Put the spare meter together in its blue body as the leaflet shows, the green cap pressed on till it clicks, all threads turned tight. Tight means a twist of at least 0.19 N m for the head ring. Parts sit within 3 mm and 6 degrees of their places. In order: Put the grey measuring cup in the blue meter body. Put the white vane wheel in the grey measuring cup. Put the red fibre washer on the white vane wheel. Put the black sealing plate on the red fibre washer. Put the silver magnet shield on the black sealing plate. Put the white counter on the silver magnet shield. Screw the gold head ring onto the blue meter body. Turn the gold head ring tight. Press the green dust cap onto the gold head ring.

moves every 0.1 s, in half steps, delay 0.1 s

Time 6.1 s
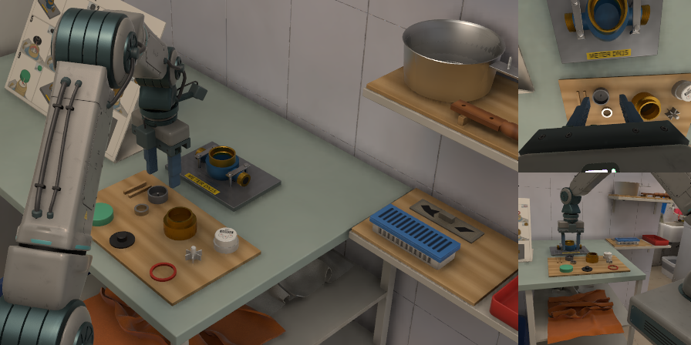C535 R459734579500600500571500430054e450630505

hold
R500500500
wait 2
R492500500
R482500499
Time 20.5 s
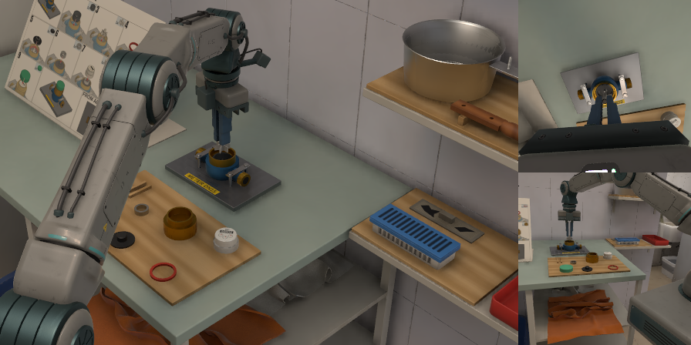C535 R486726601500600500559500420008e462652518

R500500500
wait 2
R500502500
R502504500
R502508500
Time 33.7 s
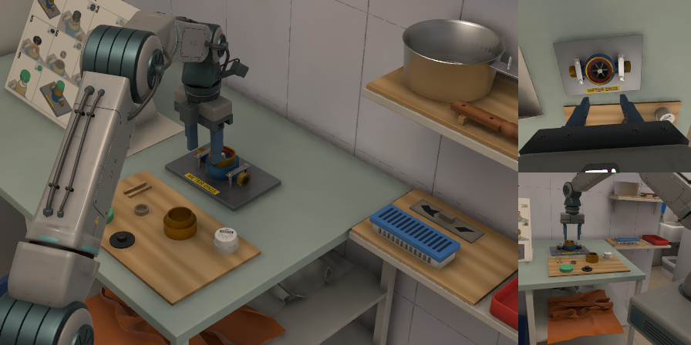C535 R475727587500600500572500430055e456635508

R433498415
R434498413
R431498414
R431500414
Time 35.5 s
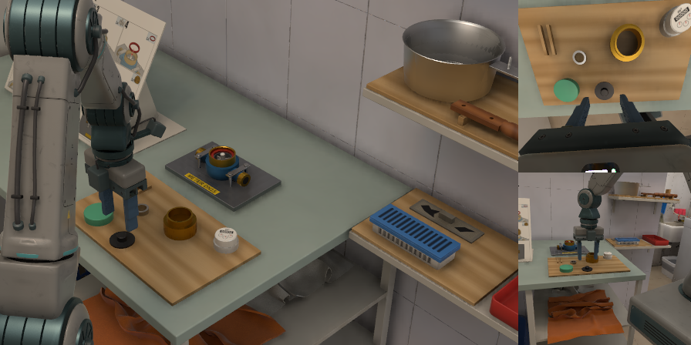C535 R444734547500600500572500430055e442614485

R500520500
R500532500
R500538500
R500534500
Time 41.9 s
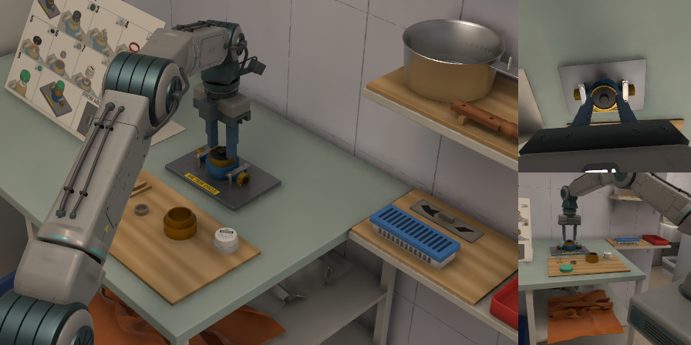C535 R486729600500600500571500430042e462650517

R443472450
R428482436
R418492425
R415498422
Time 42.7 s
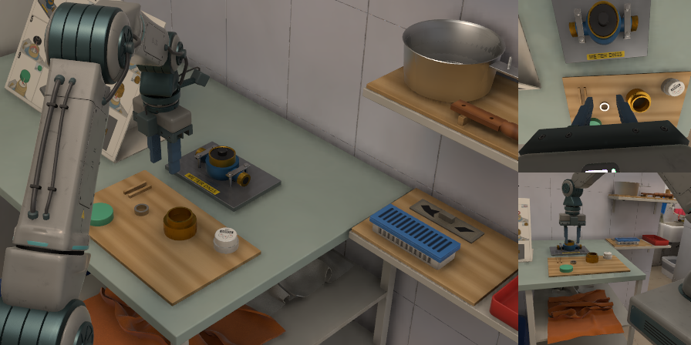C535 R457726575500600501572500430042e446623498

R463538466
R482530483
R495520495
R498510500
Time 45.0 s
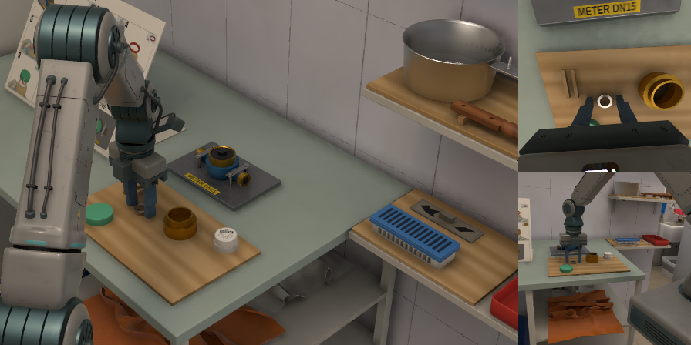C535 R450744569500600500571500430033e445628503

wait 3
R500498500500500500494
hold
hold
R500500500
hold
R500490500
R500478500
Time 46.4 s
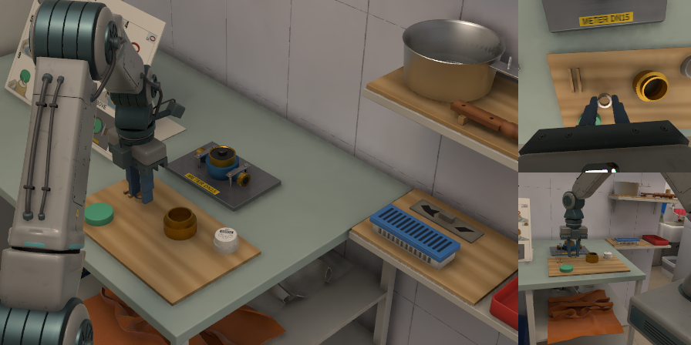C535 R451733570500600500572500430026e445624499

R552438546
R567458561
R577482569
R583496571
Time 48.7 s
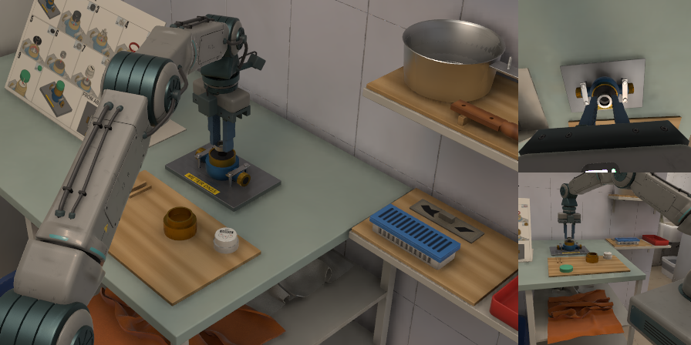C535 R486729601500600500572500430026e462653518

R500512498
R500510500
R500510500
R500508500
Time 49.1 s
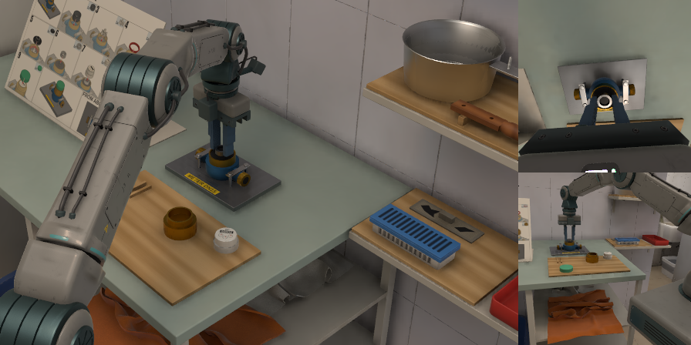C535 R486732601500600500571500430026e462653519

R500504500
R500504500
hold
hold
R500502500500500500528
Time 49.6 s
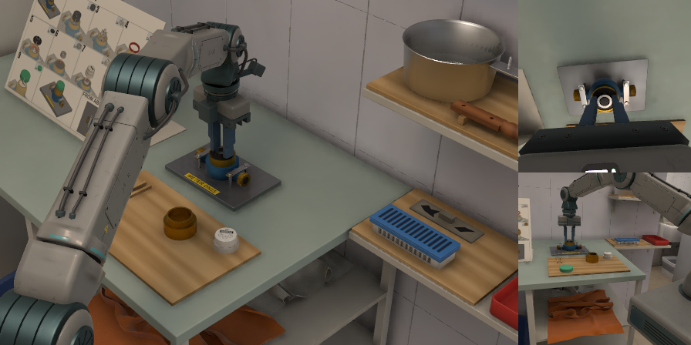C535 R486732601500600500571500430026e462653519

hold
hold
hold
R500494498
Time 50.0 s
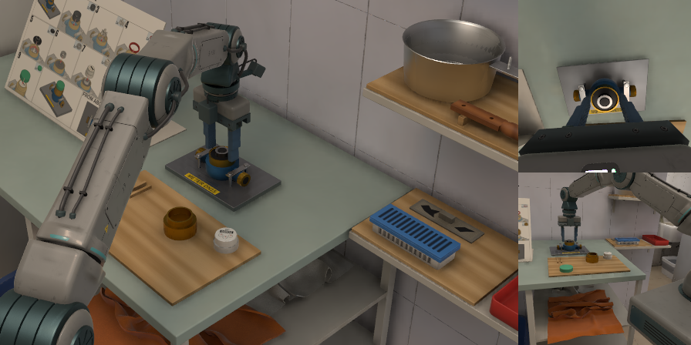C535 R486732601500600500571500430054e462653519

R500484500
R501474490500496500500
R501468471500490500500
R504470445500482500500
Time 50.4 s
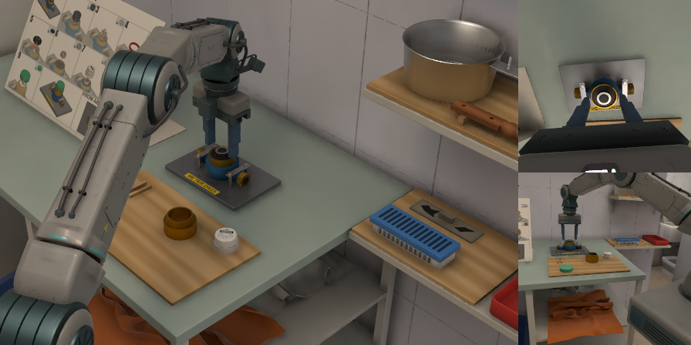C535 R486728599500600500574500432054e462649517

R508476421500478500500
R508488405500474502500
R508494395500472502500
R507498392500470500500
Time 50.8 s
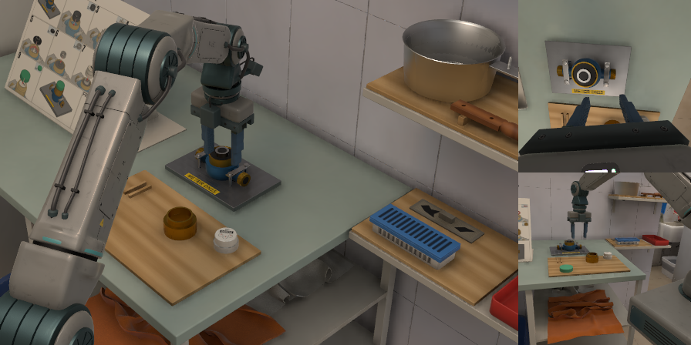C535 R487725581500600500584501446054e463633504

R508498390498468500500
R506502390498468500500
R507506392498470501500
R507516399500472502500
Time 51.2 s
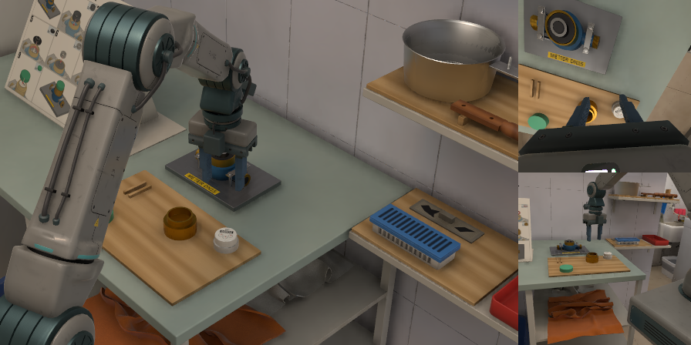C535 R489726559500600500594500465054e463621489

R506526413500472502500
R504534437498474500500
R501532463498478500500
R500524485500486500500
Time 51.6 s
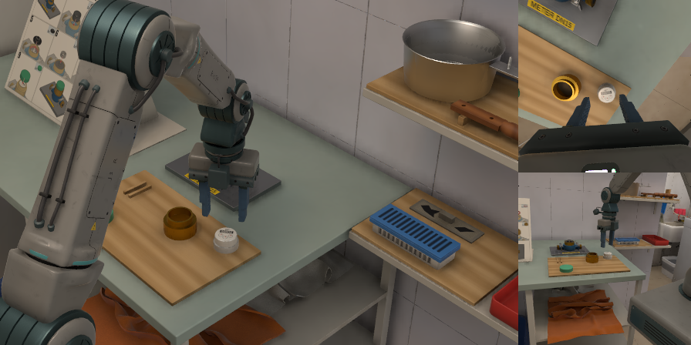C535 R489732546500600500598500483054e464617483

R501514496500494500500
R500506498500498500500
R500502500
hold
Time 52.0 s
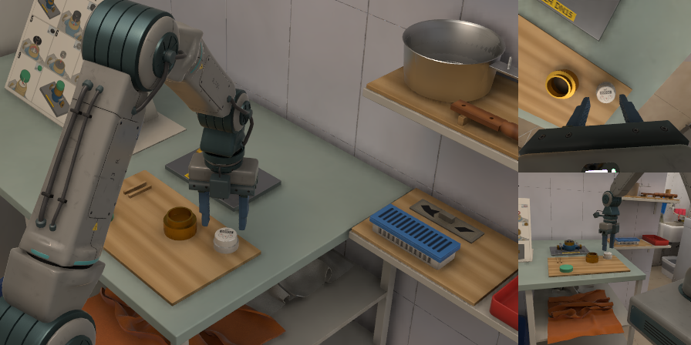C535 R489734545500600500599500486054e465618484

hold
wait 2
R502506500
R504514501
R504524499
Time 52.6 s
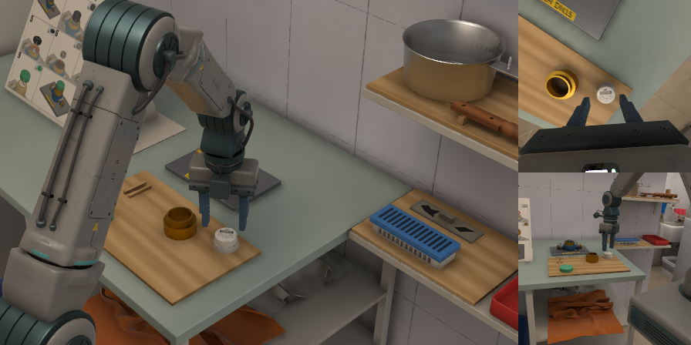C535 R490735545500600500599500486054e466618484

R504528499
R502526499
R500520500
R500512500
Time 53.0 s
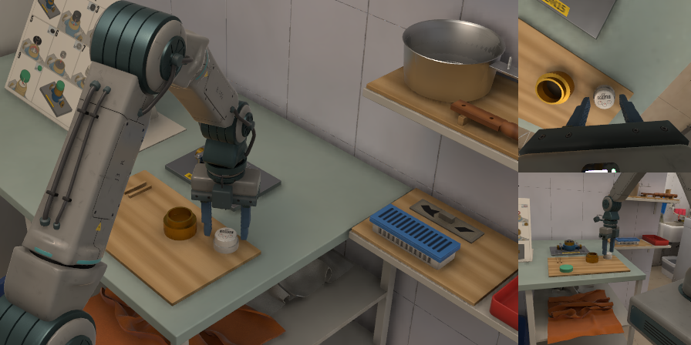C535 R490740545500600500599500486054e467620487

R500506500
hold
hold
R500500500500500500478
hold
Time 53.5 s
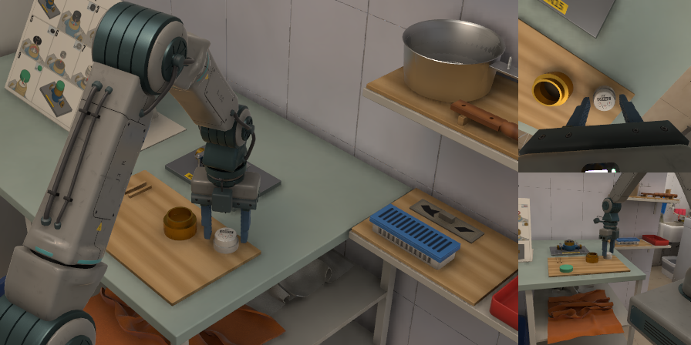C535 R490741545500600500599500486054e467621487

hold
hold
hold
R500500500500500500493
R500500500500500500504
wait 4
R500488500
R500474502
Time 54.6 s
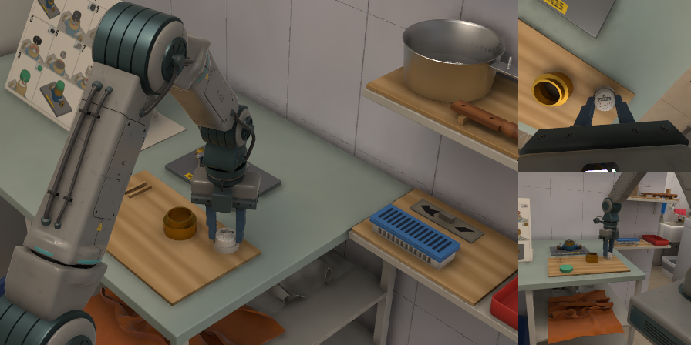C535 R490740545500600500599500486037e467621487

R499452504500508500500
R500436508500514500500
R499424529500520500500
R496424555500524500500
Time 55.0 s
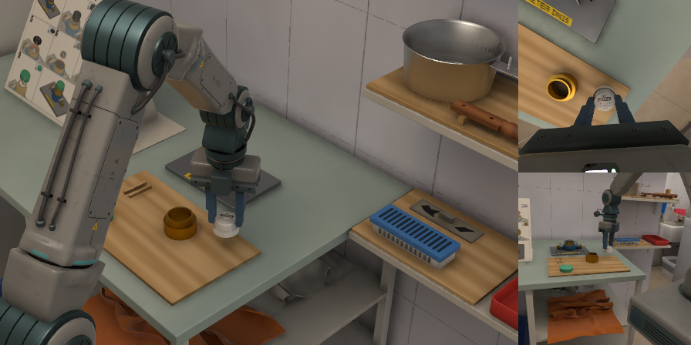C535 R490728548500600500597500478037e464617483

R492444587498528500500e496518532
R491468607498530500500
R492490618500532500500
R491498622502532500500
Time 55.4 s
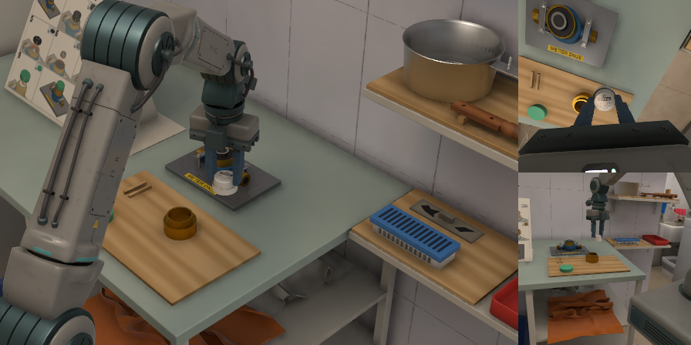C535 R489720567500600499591500458037e464623493

R489502621502532499500
R490504619500530498500
R490508611500528498500
R493512597502526500500
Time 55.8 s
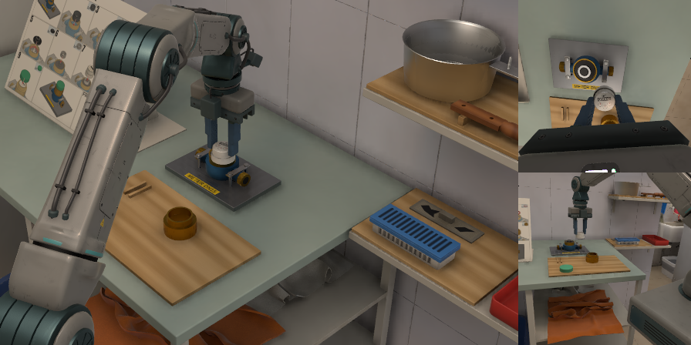C535 R487721590500600499580499440037e463640510

R495514569502522500500
R497514543502518499500
R499510520502512499500
R500506508
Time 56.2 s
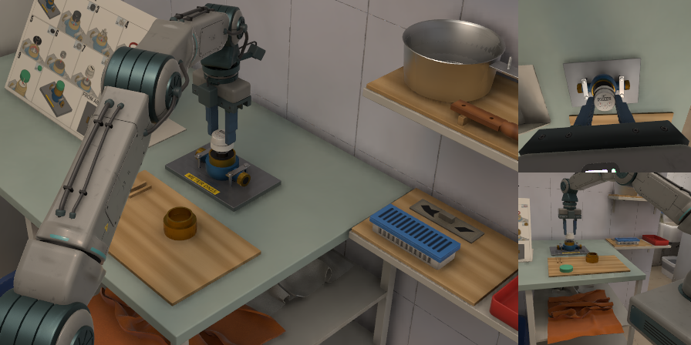C535 R486724601500600500572500430037e462651517

hold
hold
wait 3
R500502498
R500504498
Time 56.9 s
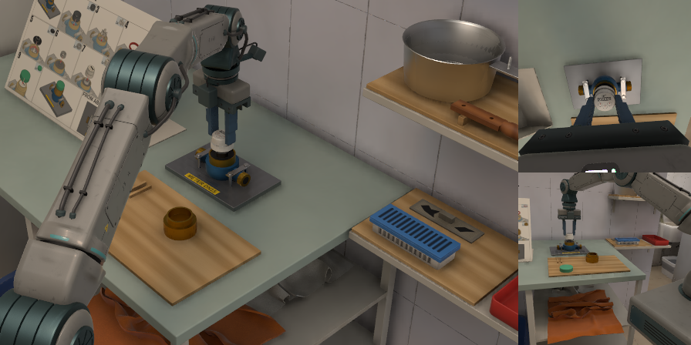C535 R486724601500600500571500430037e462651518

R500508500
R500510500
R500512500
R500512498
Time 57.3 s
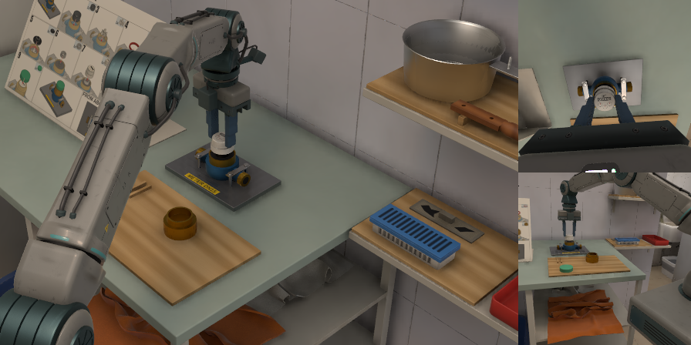C535 R486726601500600500571500430037e463652518

R500512498
R500512500
R500510500
R500508500
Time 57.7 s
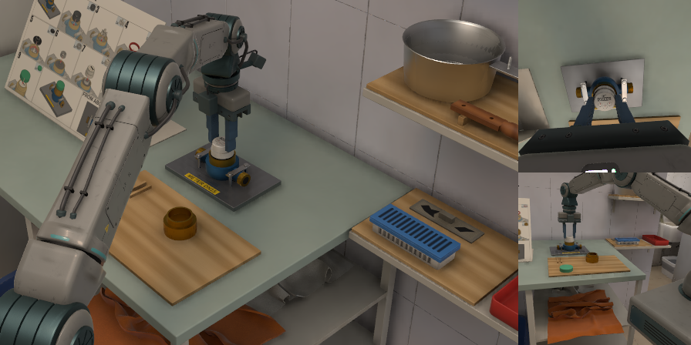C535 R486728601500600500571500430037e463652518

R500504500
R500504500
hold
hold
R500500500
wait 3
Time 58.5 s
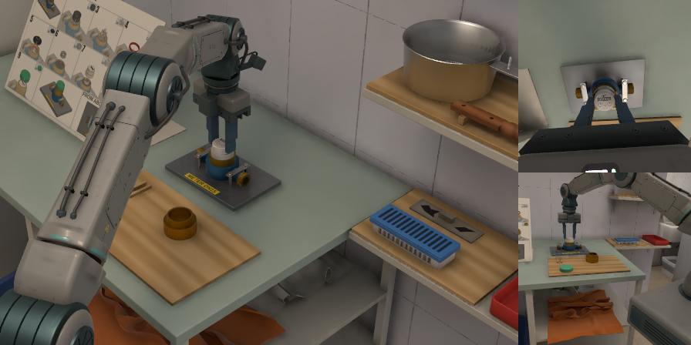C535 R486728601500600500571500430037e463652518

R500500500500500500538
hold
hold
hold
R500496500
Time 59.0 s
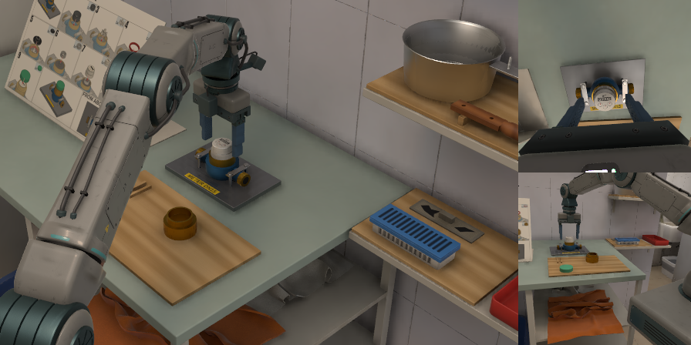C535 R486729601500600500571500430075e463652518

R500488500
R498476493500494500500
R492466475500482500500
R482464450500468500500
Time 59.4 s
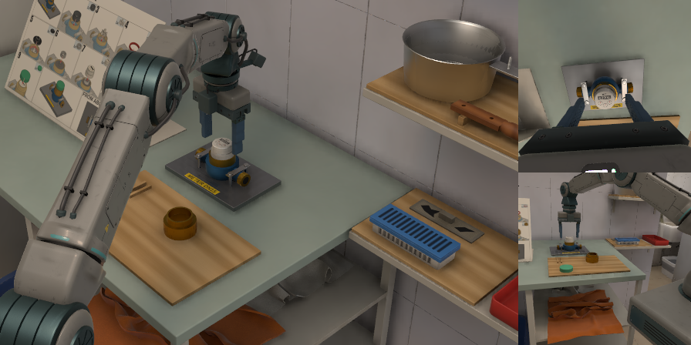C535 R486726600500600500573500432075e462649516

R473472421500456500500
R464484400500448500500
R459494388500442502500
R457500386498440501500
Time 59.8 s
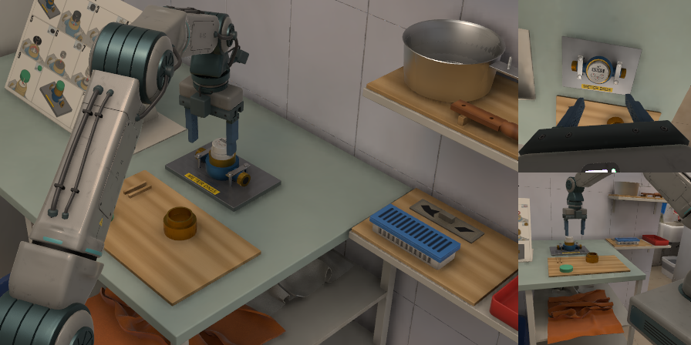C535 R480721584500600501590500457075e460630502

R457512386498438501500
R460524393498440500500
R467542411500442500500
R477552436500448502500
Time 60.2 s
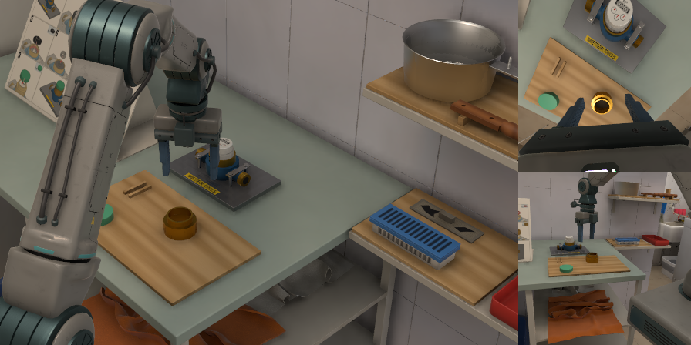C535 R472724562500600500600500498075e459618488

R488550466498456501500
R495536486498466500500
R499520498
hold
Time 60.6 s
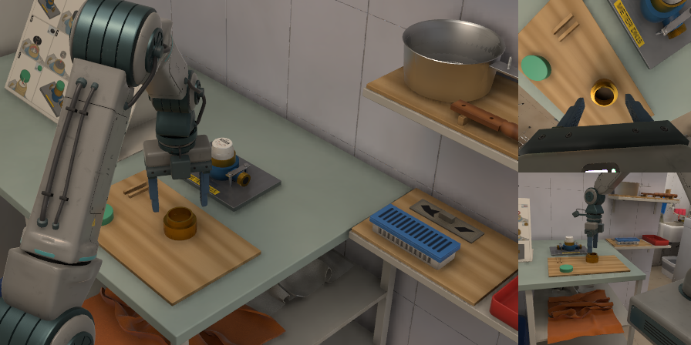C535 R469733556500600500596500527075e461619489

hold
R500500500
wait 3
R500510498
R500520498
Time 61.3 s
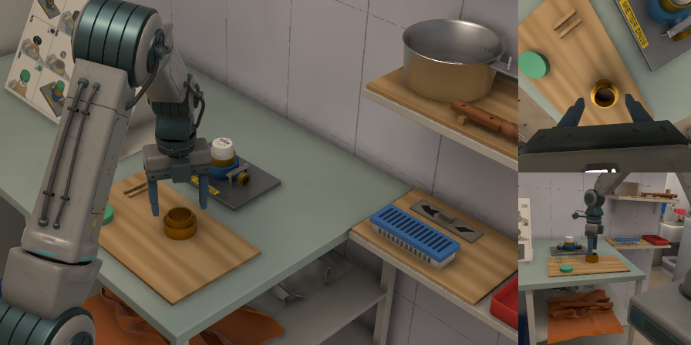C535 R469734556500600500596500527075e461619489

R500532498
R500538500
R498534500
R500526500
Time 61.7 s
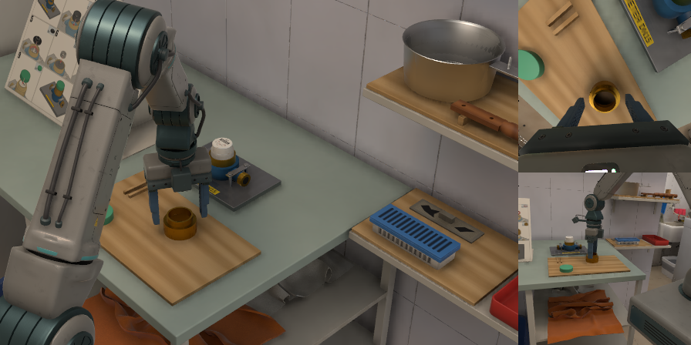C535 R469740556500600500596500527075e462622492

R500516500
hold
R500502500
hold
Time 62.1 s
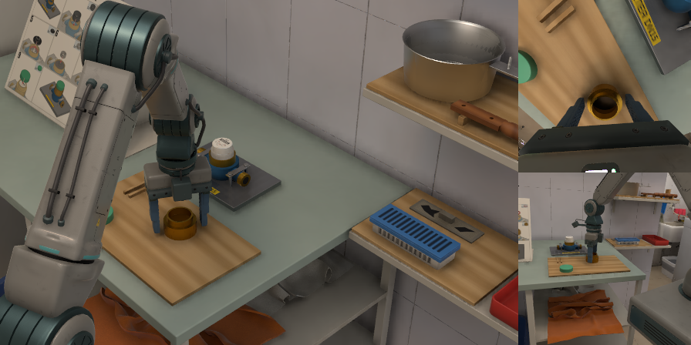C535 R469743556500600500596500527075e462623493

hold
R500500500
hold
R500500500500500500475
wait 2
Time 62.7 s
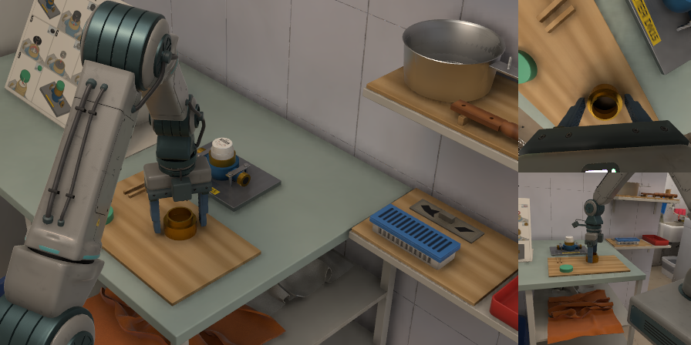C535 R469743556500600500596500527059e462623493

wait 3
R500488500
R500476500
R500454502
R501438504
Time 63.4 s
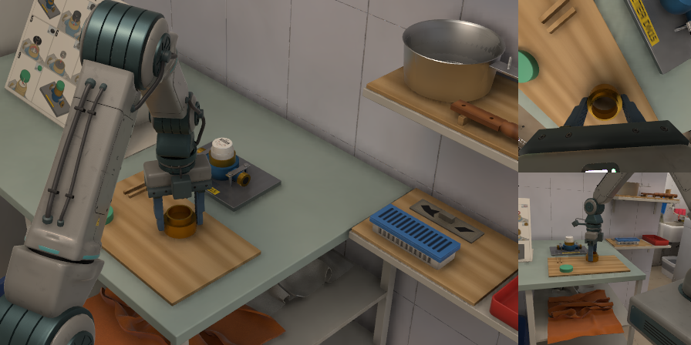C535 R469740556500600500596500527059e461621491

R506420516
R513412530
R522422557
R529442580
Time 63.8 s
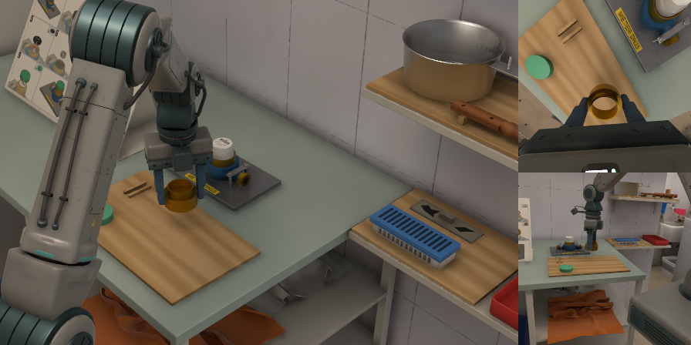C535 R471724560500600500596500527059e460618488

R537470598
R540488603
R541500606
R539504605
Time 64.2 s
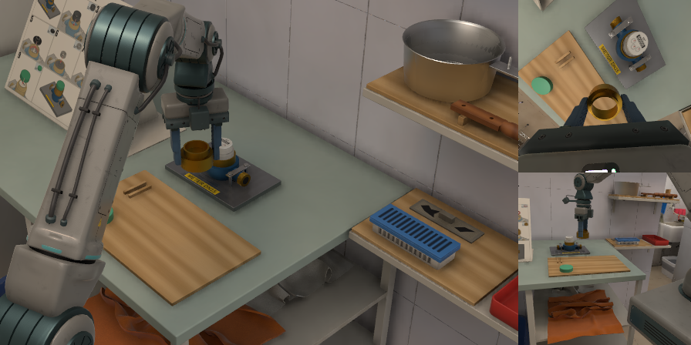C535 R478718579500600499596500527059e465630501

R536508600
R531510587
R521512561
R513514536
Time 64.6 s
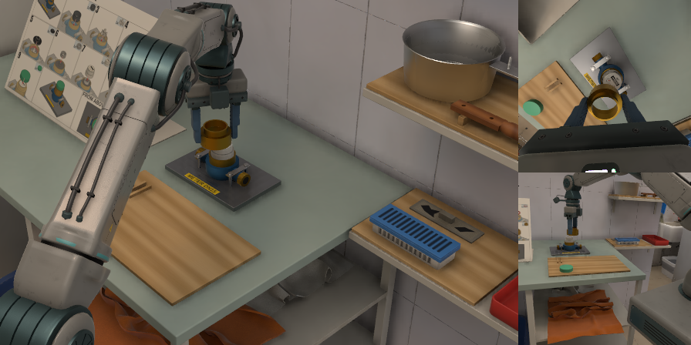C535 R485720597500600499596500527059e467648514

R506510516
R502506507
hold
hold
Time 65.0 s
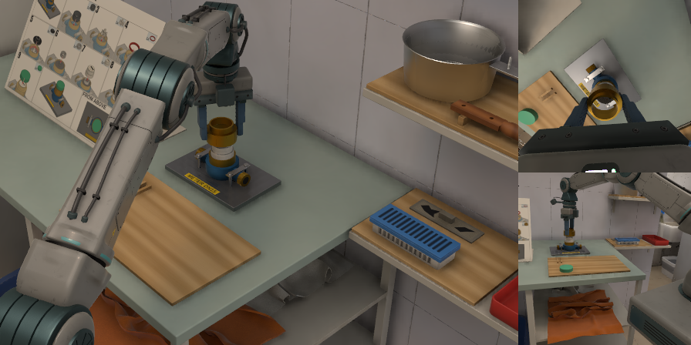C535 R486722601500600500596500527059e467651516

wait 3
R500500498
R500504498
R500506498
R500510500
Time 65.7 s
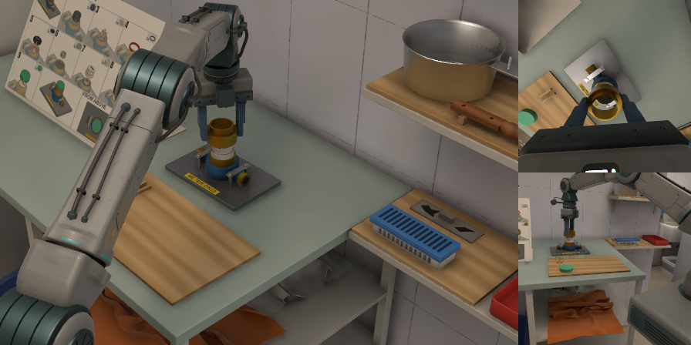C535 R486723601500600500596500527059e467651516

R500510500
R500512500
R500512500
R500512498
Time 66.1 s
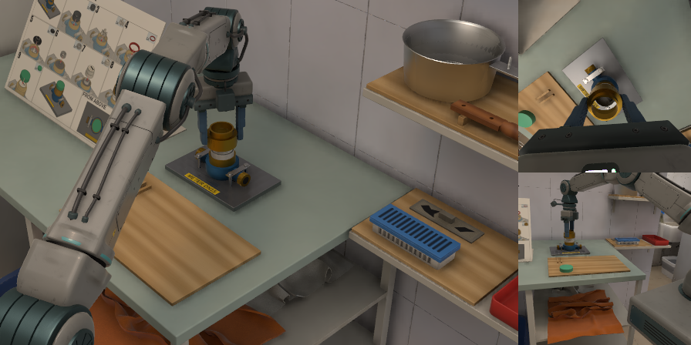C535 R486725601500600500596500527059e467652516

R500512498
R500510498
R500510500
R500512500
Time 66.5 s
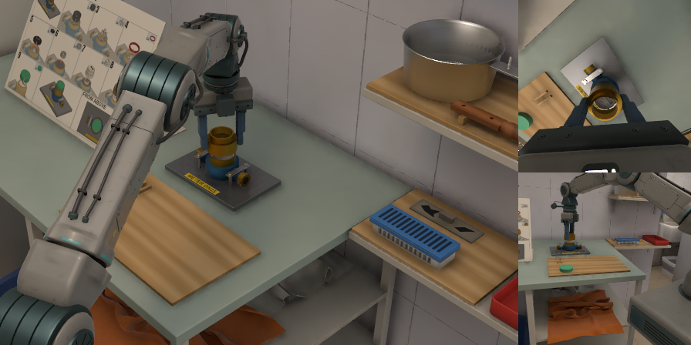C535 R486728600500600500596500527059e468652516

R500512500
R500510500
R500510500
R500510500
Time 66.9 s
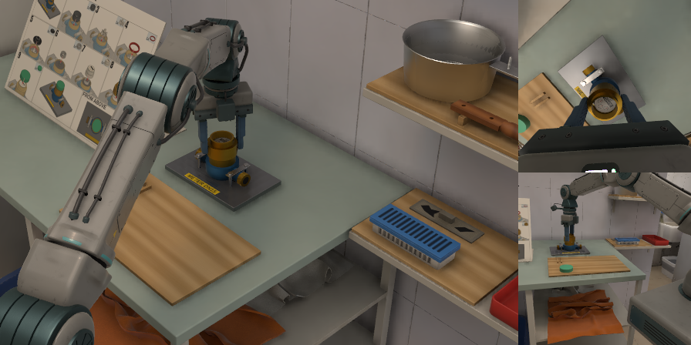C535 R486730601500600500596500527059e468653517

R500508500
R500506500
R500504500
hold
hold
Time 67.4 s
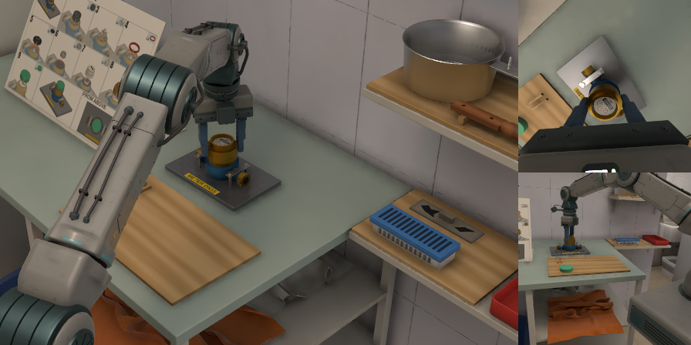C535 R486732601500600500596500527059e468654517

R498504500500526500500
R499504498500558500500
R499504498500586500500
R500504498500602500500
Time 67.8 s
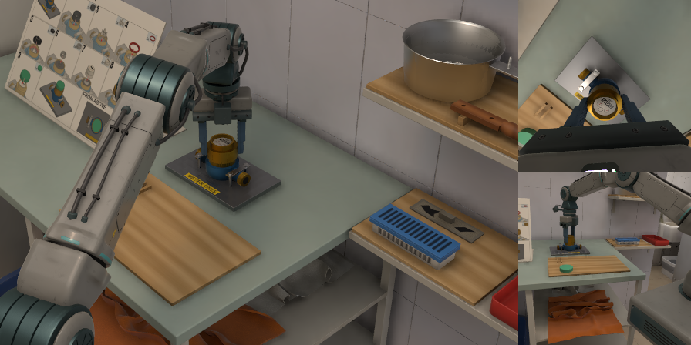C535 R486732601500600500600500494059e466654517

R500504498500610500500
R500504498500610498500
R500504498500610498500
R500504498500612498500
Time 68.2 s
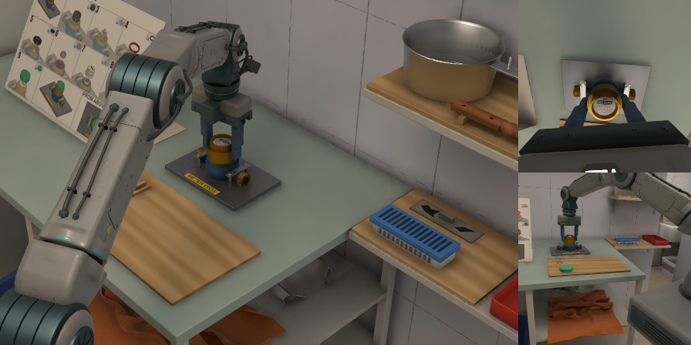C535 R486732601500600500570500428059e463653519

R500504498500612500500
R500502498500612500500
R500502498500612500500
R500502498500612500500
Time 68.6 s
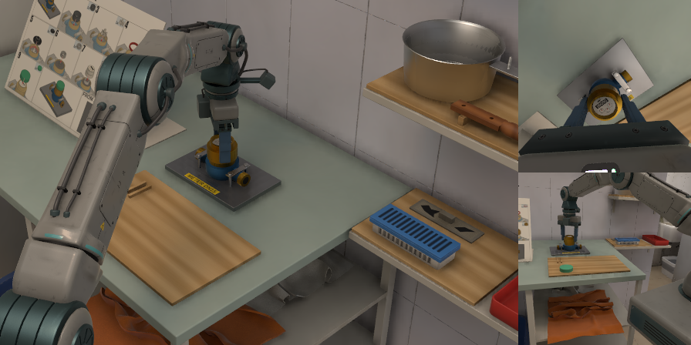C535 R486732601500600500501500400059e459653520

R500502498500610498500
R500502498500610498500
R500502498500612498500
R500502498500612498500
